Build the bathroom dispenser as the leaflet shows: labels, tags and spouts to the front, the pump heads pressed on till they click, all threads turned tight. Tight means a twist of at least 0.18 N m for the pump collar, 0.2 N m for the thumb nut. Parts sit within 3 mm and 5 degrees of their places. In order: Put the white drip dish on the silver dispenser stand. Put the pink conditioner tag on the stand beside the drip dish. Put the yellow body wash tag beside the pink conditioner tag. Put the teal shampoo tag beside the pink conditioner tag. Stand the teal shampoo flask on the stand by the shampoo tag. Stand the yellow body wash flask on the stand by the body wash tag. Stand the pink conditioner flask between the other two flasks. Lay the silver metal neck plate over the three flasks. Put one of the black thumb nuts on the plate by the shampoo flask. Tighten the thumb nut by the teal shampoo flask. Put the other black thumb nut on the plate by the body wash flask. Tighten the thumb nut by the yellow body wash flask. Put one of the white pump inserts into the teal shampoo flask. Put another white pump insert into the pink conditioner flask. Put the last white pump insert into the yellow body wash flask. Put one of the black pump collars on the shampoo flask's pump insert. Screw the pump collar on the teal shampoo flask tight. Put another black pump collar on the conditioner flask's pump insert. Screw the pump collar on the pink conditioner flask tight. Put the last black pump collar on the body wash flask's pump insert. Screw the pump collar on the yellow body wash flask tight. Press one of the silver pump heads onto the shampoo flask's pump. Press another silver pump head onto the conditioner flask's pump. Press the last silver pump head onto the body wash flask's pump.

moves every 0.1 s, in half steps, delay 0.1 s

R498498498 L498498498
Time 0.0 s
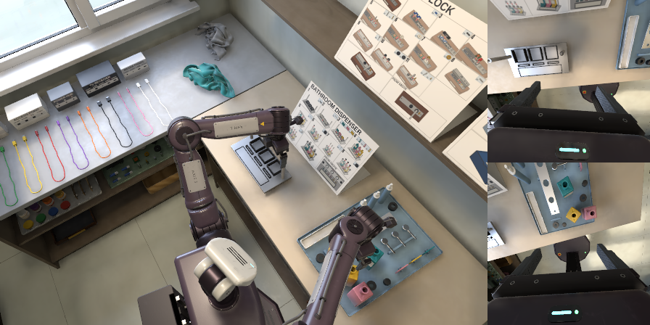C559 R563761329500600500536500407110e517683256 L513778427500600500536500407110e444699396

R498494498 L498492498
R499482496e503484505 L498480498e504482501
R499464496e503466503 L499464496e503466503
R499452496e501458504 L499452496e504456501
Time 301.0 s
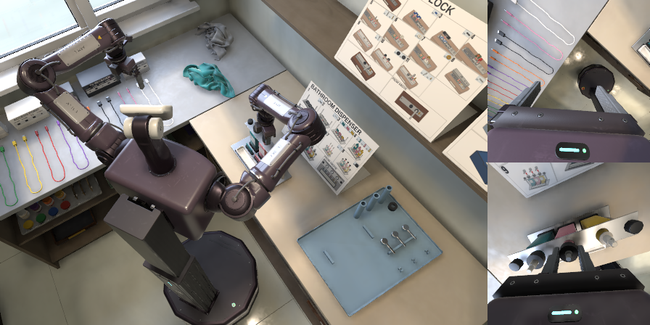C559 R505811466500600500529500404035e534710405 L369753501500600500590500456110e337674432

R501504496
R500502498
hold
hold
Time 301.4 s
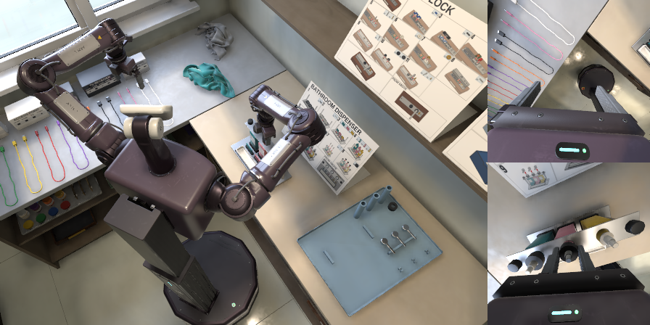C559 R505812466500600500529500404035e534710405 L369753501500600500590500456110e337674432

R501500496502542500500
R501500496502586500500
R502500498500602500500
R502500498500604500500
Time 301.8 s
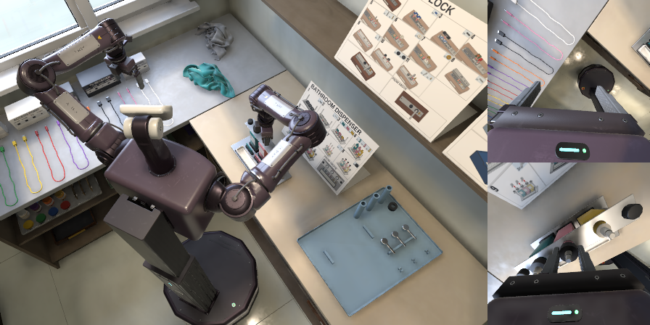C559 R505812466500600500487500401035e536714405 L369753501500600500590500456110e337674432

R500500498502602500500
R500500498502602498500e500508502
R500500498500602500500e495498505
R500500498500602500500e495498505
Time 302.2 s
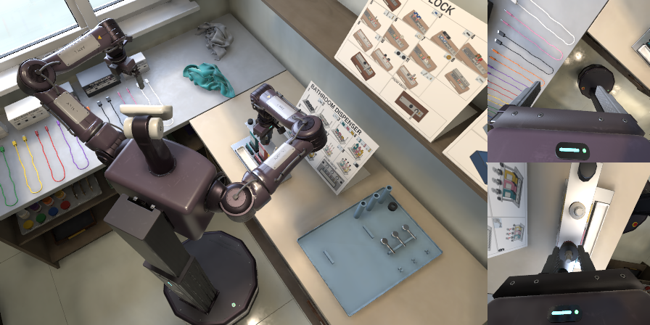C559 R505812466500600500420500440035e536716405 L369753501500600500590500456110e337674432

R501500496502602498500e497504503
R501500496502602498500e500508502
R502500498500602500500e497502503
R502500498500602500500e495500505
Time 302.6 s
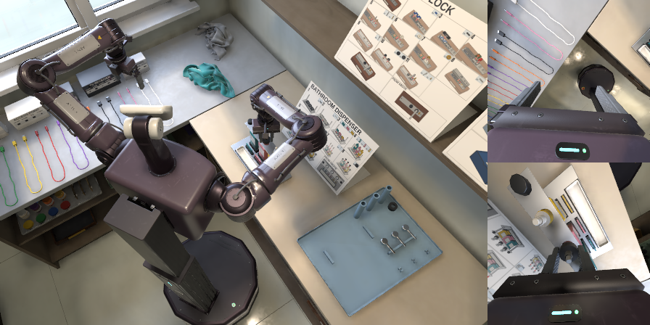C559 R505812466500600500401500515035e537717404 L369753501500600500590500456110e337674432

R501500496500602500500e495498505
R501500496500604500500e497502503
R501500496500604500500e495500505
R501498496500602500500
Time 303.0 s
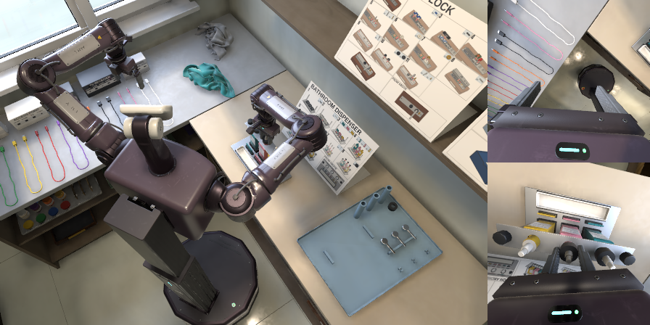C559 R505813466500600500442500581035e537716404 L369753501500600500590500456110e337674432

R500498498500602500500e494506507
R500500498498602500500e494502507
R501498496500602500500e495496505
R501498496500602500500e495500505
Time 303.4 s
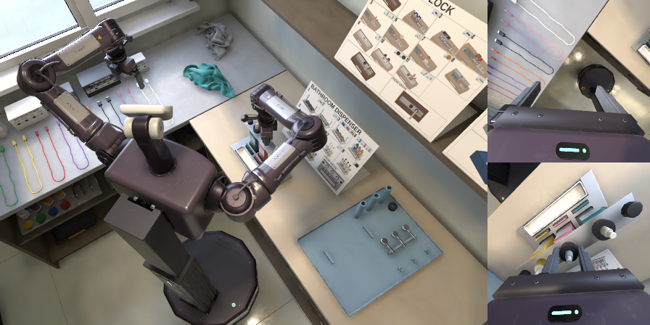C559 R505813466500600500516500599035e537716404 L369753501500600500590500456110e337674432

R501498496500602500500e495500505
R501500496500596500510e497502503
R501498496500560500507
hold
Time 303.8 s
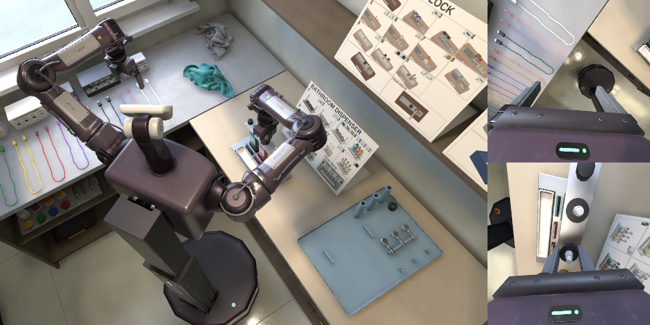C559 R505813466500600500578500563035e537717404 L369753501500600500590500456110e337674432

hold
hold
hold
R500500498
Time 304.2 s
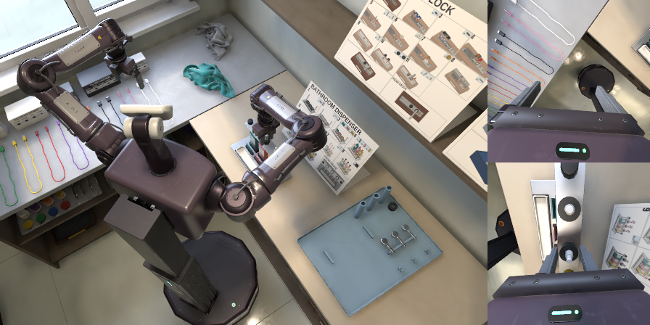C559 R505813466500600500580500560042e537717404 L369753501500600500590500456110e337674432

hold
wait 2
R500498498500456500500
R500498498500410500500
R501498496500396500500e488476506
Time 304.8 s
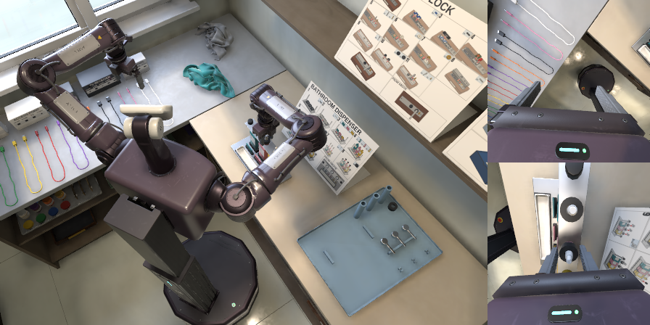C559 R505813466501600500563500578042e536715405 L369753501500600500590500456110e337674432

R501498496500396502500
R500498498500396502500
R500500498502396500500e484474507
R501500496502394500500
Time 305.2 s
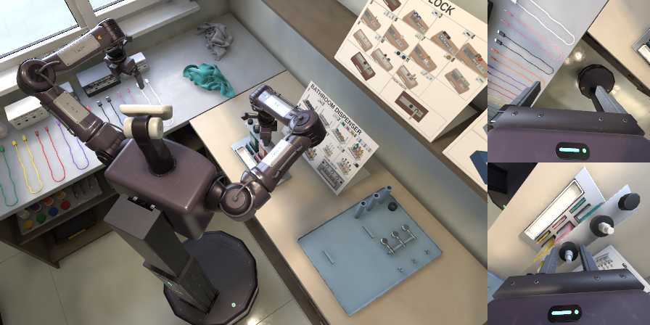C559 R505813466500600500487500599042e534709406 L369753501500600500590500456110e337674432

R501498496500394500500
R501498496500396500500e490492506
R500498498500396500500e497502503
R500500498500396500500e497502503
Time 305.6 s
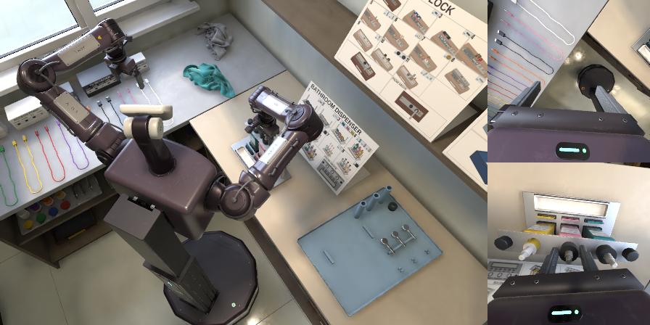C559 R505813466500600500419500559042e532706406 L369753501500600500590500456110e337674432

R500498498500396500500e500504502
R501498496500394500500
R501500496500394500500e498500502
R500498498502396500500e502508500
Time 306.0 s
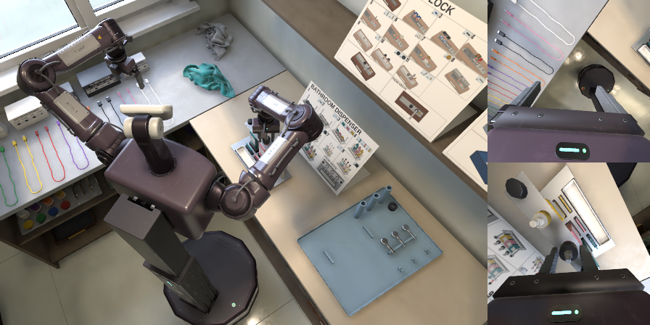C559 R505813466501600500402500481042e531706406 L369753501500600500590500456110e337674432

R503498497500396500500e500504502
R500498498500396500500e499506504
R500500498500396502500
R501500496500396500500e497502503
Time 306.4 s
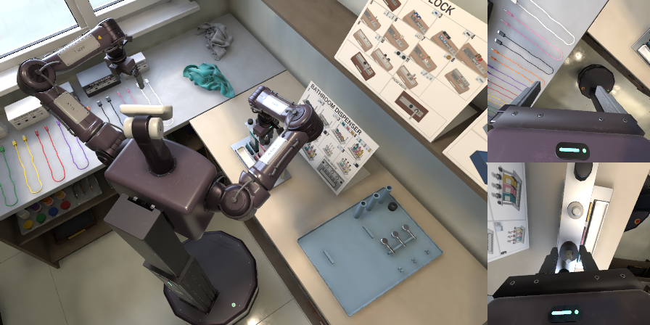C559 R505813466500600500445500416042e532706406 L369753501500600500590500456110e337674432

R500498498500394500500
R501500496500394500500
R500498498500402500500
R501498496500442500500
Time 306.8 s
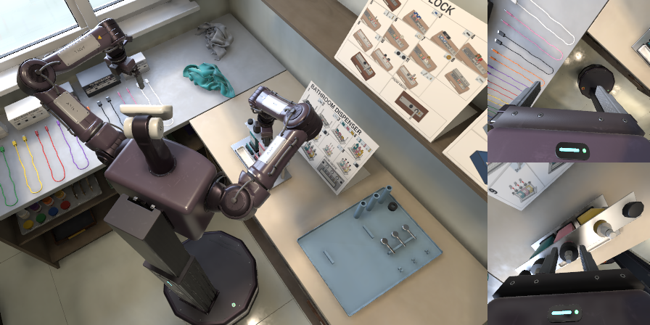C559 R505813466500600500523500403042e529703407 L369753501500600500590500456110e337674432

R503498497500482500500
hold
R500498498500500500460
R500498498500500500460
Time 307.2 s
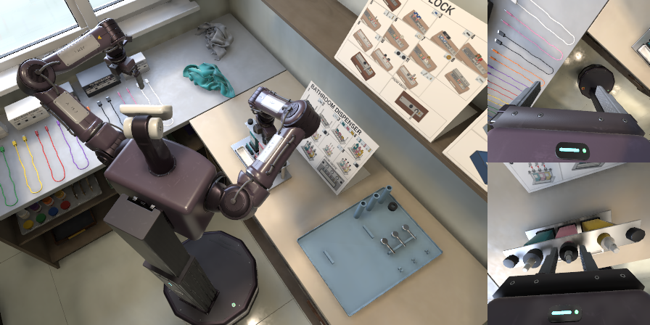C559 R506813466500600500539500408042e529702407 L369753501500600500590500456110e337674432

R500498498500500500460
R501500496500500500464
hold
hold
hold
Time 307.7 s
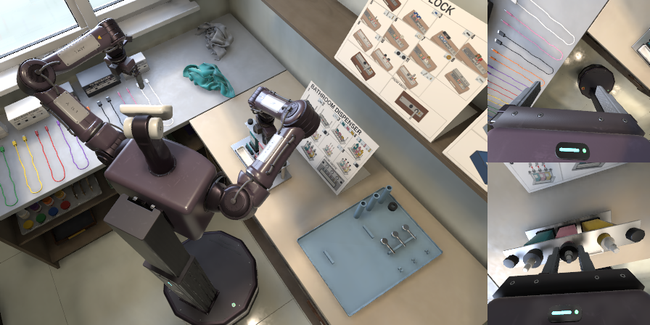C559 R505813466500600500539500408034e529702407 L369753501500600500590500456110e337674432

hold
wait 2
R500500498500546500500
R500500498500590500500
R501500496500604500500
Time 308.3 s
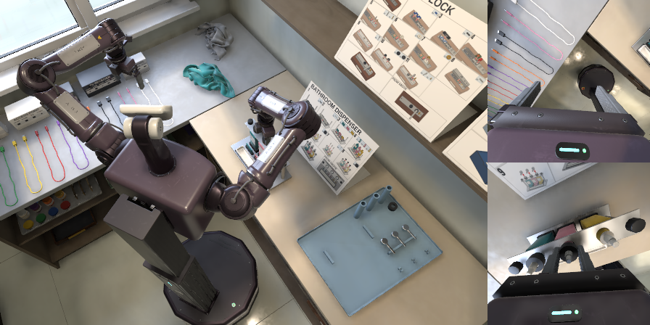C559 R505813466500600500506500400034e531705406 L369753501500600500590500456110e337674432

R501500496502604500500
R500500498502604500500
R500498498500606500500
R500498498500606500500
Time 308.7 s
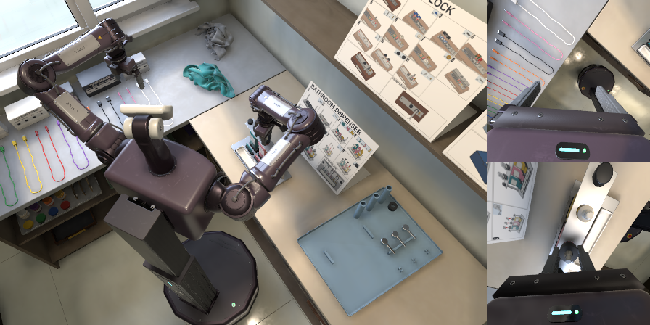C559 R505813466500600500432500427034e534711405 L369753501500600500590500456110e337674432

R500500498502604500500e506520499
R500500498502604500500
R500498498500604500500
R500498498500604500500e502516502
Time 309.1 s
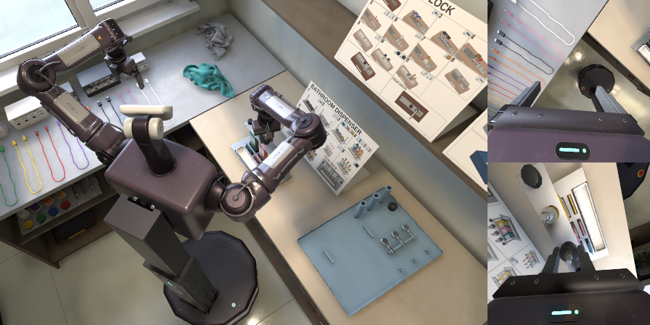C559 R505813466500600499400500499034e536716405 L369753501500600500590500456110e337674432

R500500498502604500500e500506502
R500500498502606498500e500500500
R500498498500606498500e495500505
R500498498500604500500e497504503
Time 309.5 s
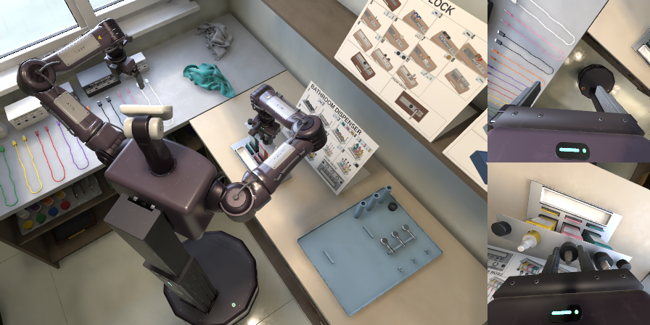C559 R505813466500600500431500572034e536717405 L369753501500600500590500456110e337674432

R502498498500604500500e500500500
R503498497500606500500e497502503
R501498496500606498500e497500503
R501498496500604498500e497502503
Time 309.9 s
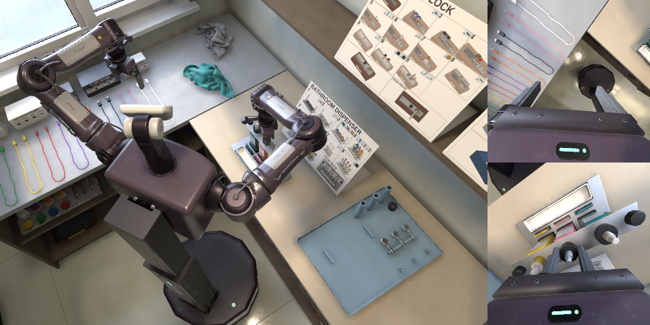C559 R505813466500600500505500600034e537717405 L369753501500600500590500456110e337674432

R501498496500604498500e495500505
R503498497500606500500e497502503
R503498497500598500510e495498505
R501498496500560500508
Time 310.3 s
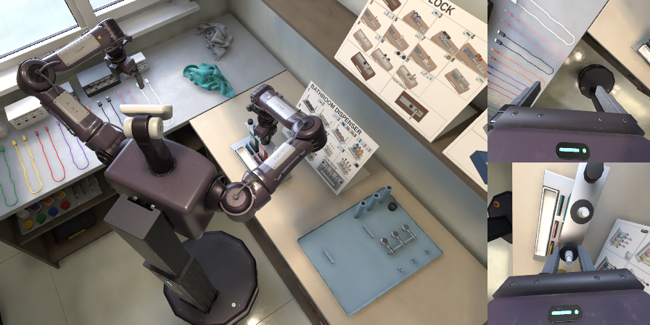C559 R505813466500600500574500567034e537717404 L369753501500600500590500456110e337674432

R501498496
hold
hold
hold
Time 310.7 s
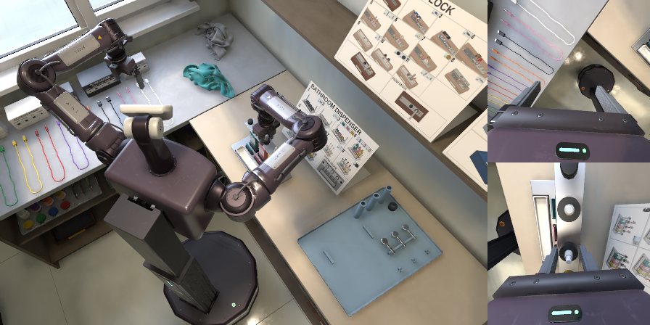C559 R505813466500600500580500560042e537717404 L369753501500600500590500456110e337674432

hold
hold
R500500498500456500500
R500500498500410500500e486478509
R500498498500396500500
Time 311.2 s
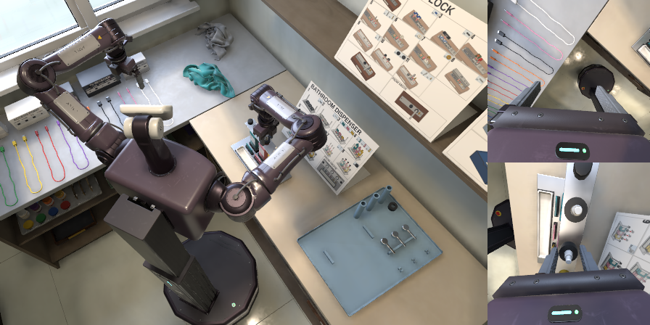C559 R505813466500600500555500584042e536714405 L369753501500600500590500456110e337674432

R501496496500396500500
R501498496502396500500
R500500498502396500500e484474507
R500498498500396500500
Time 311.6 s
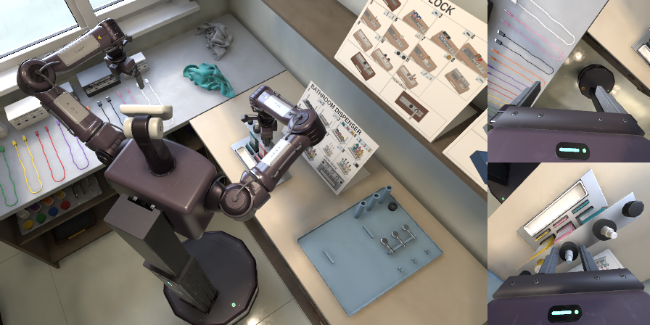C559 R505813466500600500477500597042e533709406 L369753501500600500590500456110e337674432

R501498496500394500500e488488506
R501498496500394500500e495498503
R500498498500396500500e497502503
R500498498500396500500e499506504
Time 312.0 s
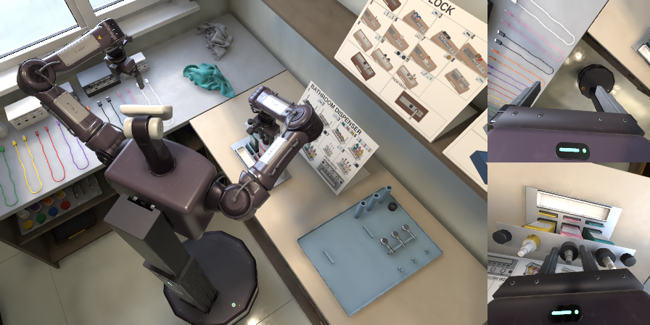C559 R505813466500600500414500550042e532707406 L369753501500600500590500456110e337674432

R501500496500396500500
R501500496500396500500e497502503
R500498498500394500500e500506502
R500498498500396502500e500504502
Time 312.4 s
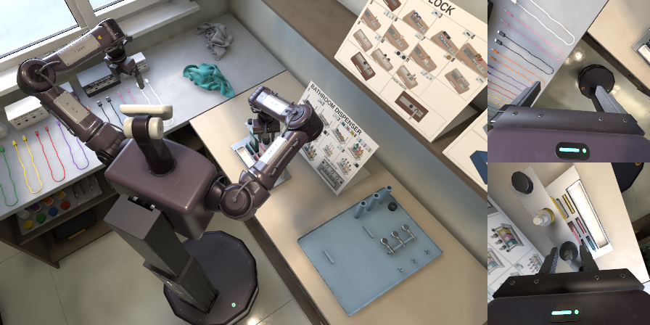C559 R505813466501600500404500472042e532707406 L369753501500600500590500456110e337674432

R500498498500396502500
R501500496500396500500e495498503
R501498496502394500500e502506500
R503500497500394500500e500502502
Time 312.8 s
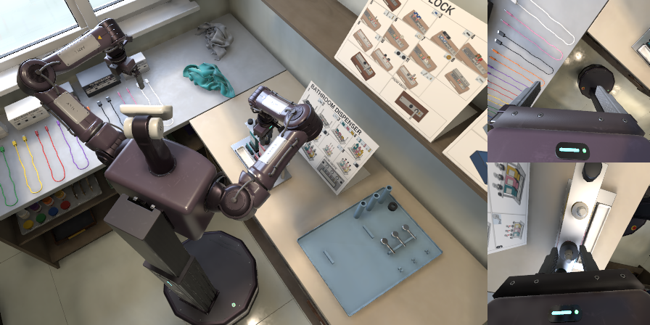C559 R505813466500600500454500411042e532706406 L369753501500600500590500456110e337674432

R500500498500396500500e497502503
R500498498500396500500
R501498496500404500500
R500498498500440500500
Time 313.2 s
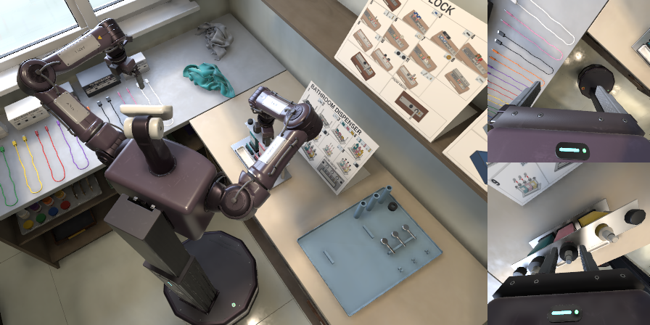C559 R505813466500600500531500405042e530704406 L369753501500600500590500456110e337674432

hold
R501498496500498500500
R503498497500500500460
R503500497500500500460
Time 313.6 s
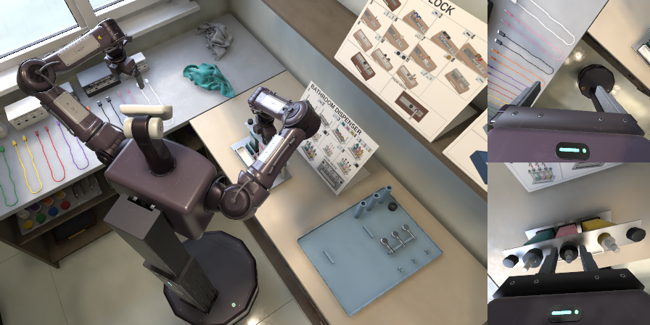C559 R505813466500600500540500408042e530703407 L369753501500600500590500456110e337674432

R500500498500502500460
hold
hold
R501498496
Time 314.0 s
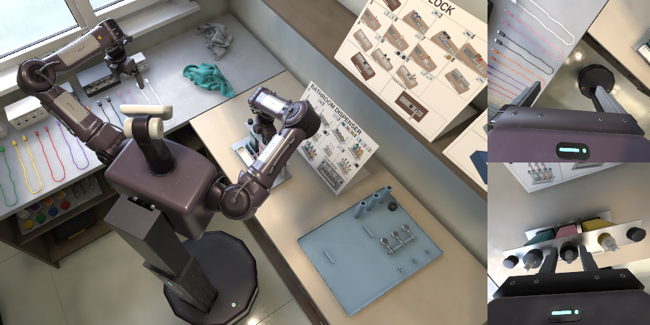C559 R505813466500600500539499408042e529703407 L369753501500600500590500456110e337674432

hold
R503498497502500500465
hold
R500498498
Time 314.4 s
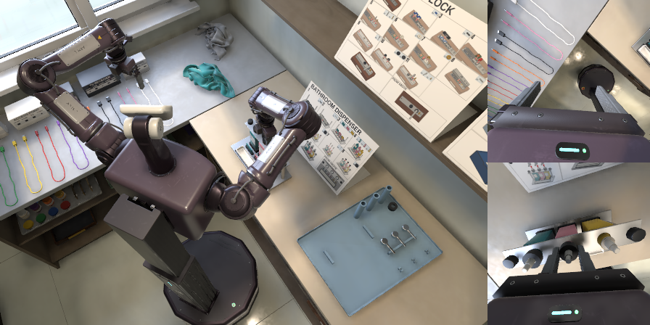C559 R505813466500600500539500408035e530703406 L369753501500600500590500456110e337674432

hold
hold
R500498498500544500500
R500498498500590500500
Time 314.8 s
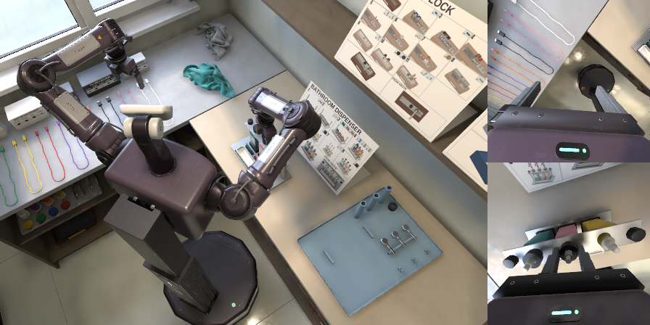C559 R505813466500600500526500403035e530704406 L369753501500600500590500456110e337674432

R500500498502604500500
R503500497502604500500
R501498496500604500500
R500498498500604500500
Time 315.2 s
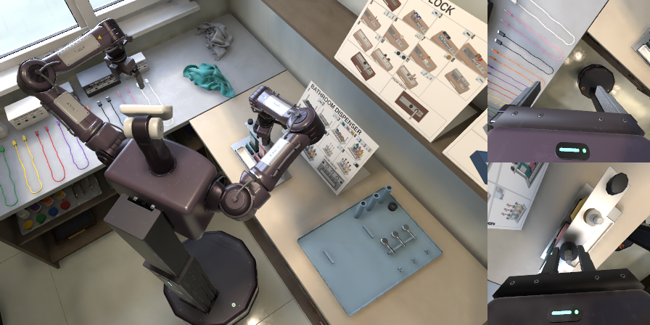C559 R505813466500600500448500415035e534711405 L369753501500600500590500456110e337674432

R500498498500606500500
R501498496500606500500
R501498496500604500500
R501498496500604500500e502510500
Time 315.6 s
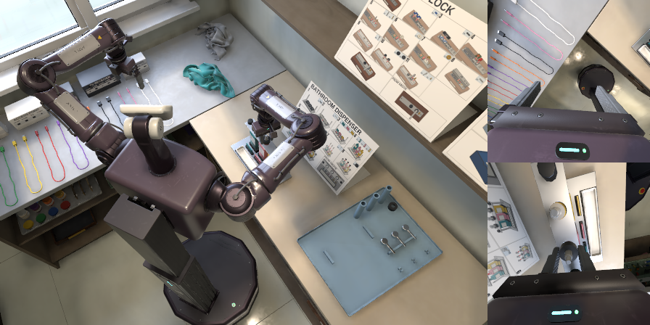C559 R505813466500600500402500479035e537717404 L369753501500600500590500456110e337674432

R501498496500604498500e497502503
R500498498500604498500e495500505
R500498498500606500500e495500505
R500498498500606500500e495498505
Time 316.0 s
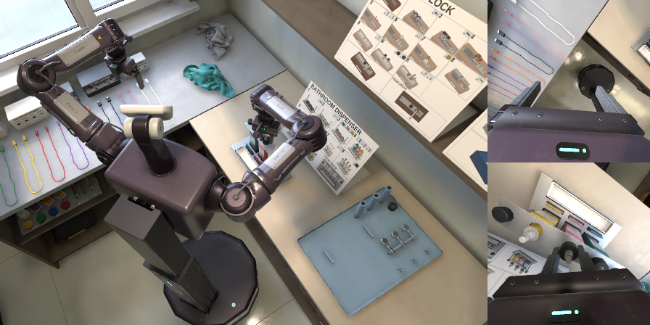C559 R505813466500600500418500557035e537717405 L369753501500600500590500456110e337674432

R501498496500604500500e497500503
R501498496500604500500
R501498496500604500500e497504503
R500498498500604500500e492496506
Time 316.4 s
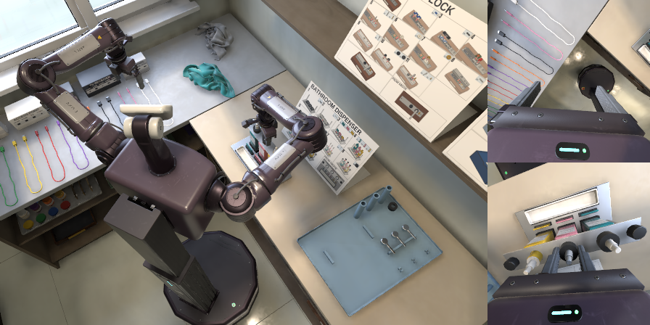C559 R505813466500600500484500599035e537717404 L369753501500600500590500456110e337674432

R500498498500606500500e495498505
R501498496500606500500e497502503
R501498496500604500500e495500505
R500498498500598500500
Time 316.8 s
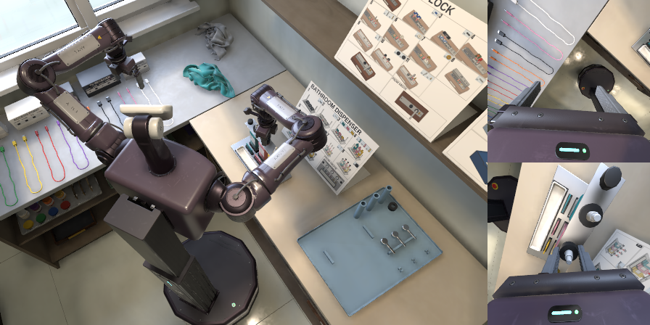C559 R505813466500600500560500580034e537717405 L369753501500600500590500456110e337674432

R500498498500562500500
R500498498500524500500
hold
hold
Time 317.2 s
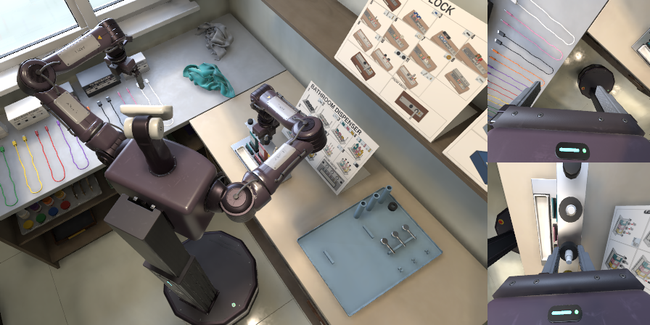C559 R505813466500600500578500562034e537718405 L369753501500600500590500456110e337674432

R500498498502506500510
R500498498502506500508
R500498498500504500500
hold
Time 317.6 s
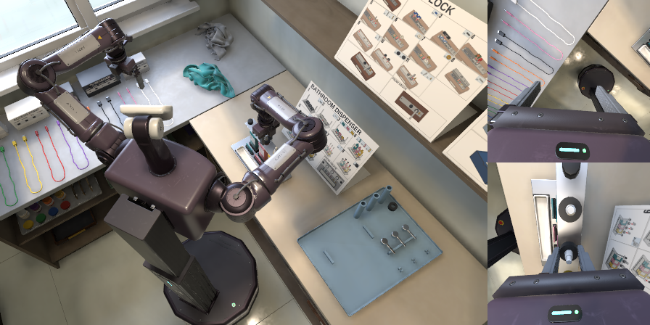C559 R505813466500600500579500562034e537719404 L369753501500600500590500456110e337674432

hold
hold
hold
hold
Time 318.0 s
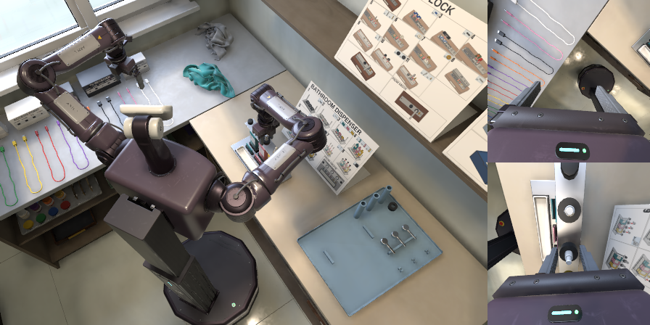C559 R505813466500600500580500560042e537719405 L369753501500600500590500456110e337674432

hold
hold
R501484496e493478503
R501464496e492462500
R500440498e493454494
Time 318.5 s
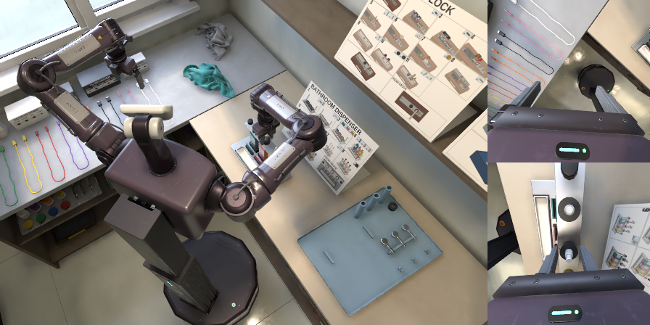C559 R505809466500600500580500560042e536714404 L369753501500600500590500456110e337674432

R501426496e490442492
R500432498e487450493
R500450498e491470496
R500468498e492480498
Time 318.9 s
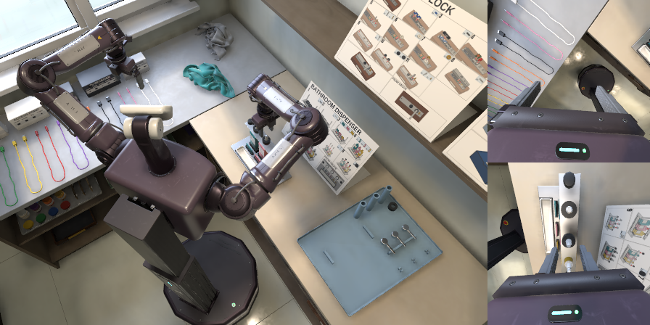C559 R505796466500600500580500560042e535704402 L369753501500600500590500456110e337674432

R500480498e492482500
R501488496e491486502
Re491488502
R501496496
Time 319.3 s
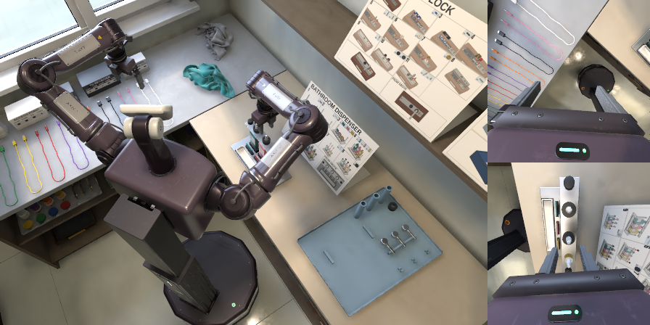C559 R505793466500600500580500560042e534700401 L369753501500600500590500456110e337674432

hold
hold
hold
B499498504
B497491517
